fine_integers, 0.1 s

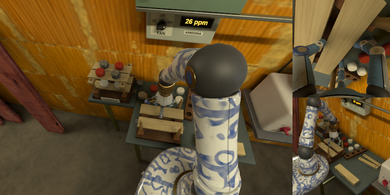R 406 207 891, -1 0 -100, 99 13 -1, 74, tips 0 -50 147, 36 22 146, -36 22 146. Base. Head 18 55. Camera 9 173 1556, 55 17 -82, 30 -95 0
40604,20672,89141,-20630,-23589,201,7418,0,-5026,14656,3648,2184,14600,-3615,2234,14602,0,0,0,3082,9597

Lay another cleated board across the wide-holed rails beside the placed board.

40616,20632,88253,-20623,-23598,175,5919,0,-4175,14605,3610,1626,14538,-3612,1748,14554,2,1,1,3078,9595
